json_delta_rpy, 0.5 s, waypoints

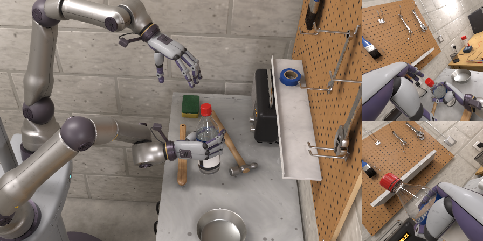R 669 83 162, 69 72 0, 70 -67 24, 30, tips 14 20 135, 24 71 137, 5 61 136, -13 66 132. L 531 138 325, 27 -24 -93, -85 40 -35, 106, tips 16 11 136, 28 -114 137, 5 -114 138, -17 -114 134. Camera 643 -985 1313, -6 69 -72, 100 9 0

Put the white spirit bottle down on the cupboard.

{"right": {"position": {"x": 96.9, "y": -67.2, "z": 3.1}, "rotation": {"roll": 5.8, "pitch": 3.0, "yaw": -5.8}, "grip": 0.15, "thumb": {"thumb_x": 4.5, "thumb_y": 25.6, "thumb_z": -4.7}, "index": {"index_x": -1.0, "index_y": -19.2, "index_z": -5.8}, "middle": {"middle_x": 0.0, "middle_y": -1.4, "middle_z": -0.8}, "ring": {"ring_x": 0.0, "ring_y": -2.4, "ring_z": -0.9}}, "left": {"position": {"x": -37.1, "y": 3.7, "z": 7.7}, "rotation": {"roll": -1.2, "pitch": -7.1, "yaw": 4.5}, "thumb": {"thumb_x": 0.1, "thumb_y": 2.2, "thumb_z": -0.7}, "index": {"index_x": 0.6, "index_y": -1.4, "index_z": -0.3}, "middle": {"middle_x": 0.0, "middle_y": -1.6, "middle_z": -0.1}, "ring": {"ring_x": 0.3, "ring_y": -1.9, "ring_z": -0.1}}}
